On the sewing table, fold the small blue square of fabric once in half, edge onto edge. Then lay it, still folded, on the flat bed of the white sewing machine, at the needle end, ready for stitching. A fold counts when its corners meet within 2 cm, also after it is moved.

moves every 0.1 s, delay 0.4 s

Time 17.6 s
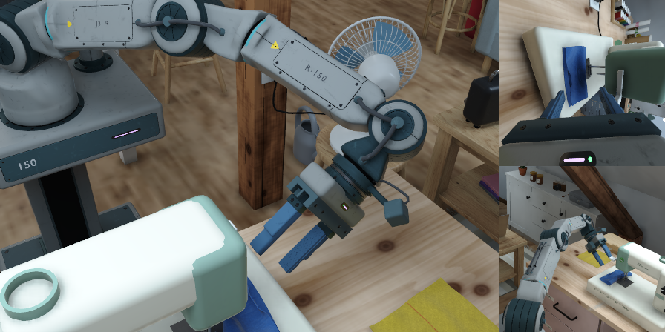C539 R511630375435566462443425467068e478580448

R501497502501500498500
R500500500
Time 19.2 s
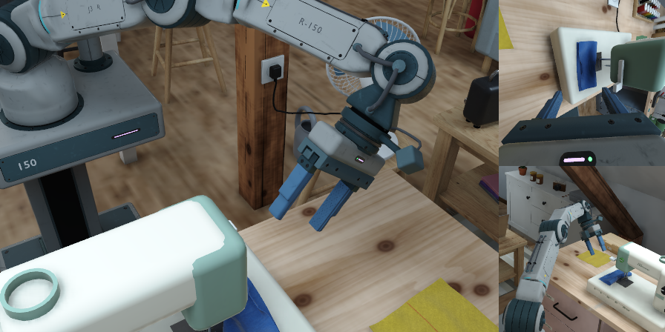C539 R516626381444577468434436462076e476573449

done
